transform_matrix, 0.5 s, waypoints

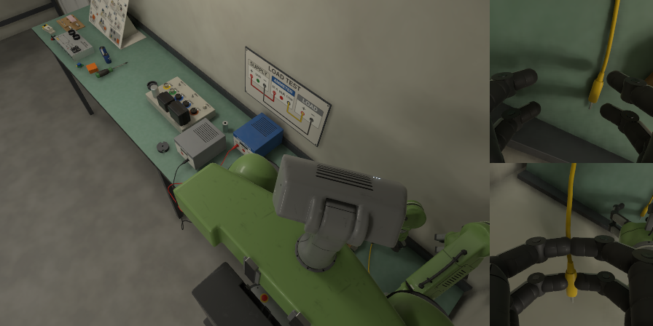R 520 -245 300, 36 -4 -93, -47 86 -22, 0, tips 19 -5 130, 18 5 130, -18 9 129, -18 -11 129. L 542 -98 31, -1 0 -100, -52 86 0, 64, tips 18 40 142, 18 -39 142, -18 -39 142, -18 38 141. Base. Camera -167 -44 1245, 38 41 -83, 74 -67 0
right matrix: -0.807 -0.467 0.361 0.520 -0.514 0.857 -0.042 -0.245 -0.290 -0.220 -0.931 0.300; gripper: 0.000; thumb: 0.019 -0.005 0.130; index: 0.018 0.005 0.130; middle: -0.018 0.009 0.129; ring: -0.018 -0.011 0.129
left matrix: -0.856 -0.516 -0.006 0.542 -0.516 0.856 0.002 -0.098 0.004 0.005 -1.000 0.031; gripper: 0.064; thumb: 0.018 0.040 0.142; index: 0.018 -0.039 0.142; middle: -0.018 -0.039 0.142; ring: -0.018 0.038 0.141
base: 0.000 0.000 0.000

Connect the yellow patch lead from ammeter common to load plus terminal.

right matrix: -0.807 -0.467 0.361 0.520 -0.515 0.856 -0.043 -0.245 -0.289 -0.221 -0.931 0.300; thumb: 0.018 0.016 0.110; index: 0.018 -0.028 0.097; middle: -0.018 -0.023 0.099; ring: -0.018 0.022 0.099
left matrix: -0.932 -0.362 -0.025 0.518 -0.363 0.930 0.060 -0.078 0.002 0.065 -0.998 0.028; gripper: 0.030; thumb: 0.018 0.027 0.130; index: 0.018 -0.018 0.130; middle: -0.018 -0.016 0.130; ring: -0.018 0.017 0.130
